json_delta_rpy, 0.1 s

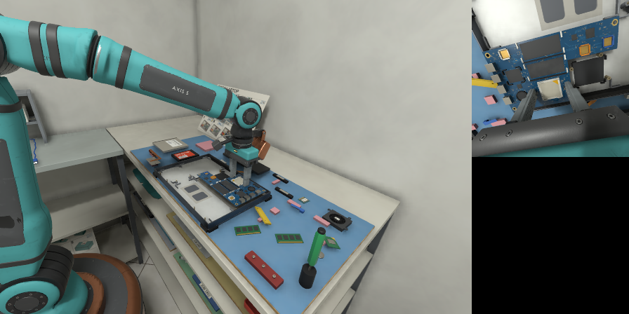R 656 -68 56, 0 0 -100, -19 98 0, 56. Camera 328 -593 431, 46 78 -43, 87 -49 5

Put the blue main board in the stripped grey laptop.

{"arm": {"position": {"x": 0.0, "y": 0.0, "z": -2.0}, "grip": 0.42}}
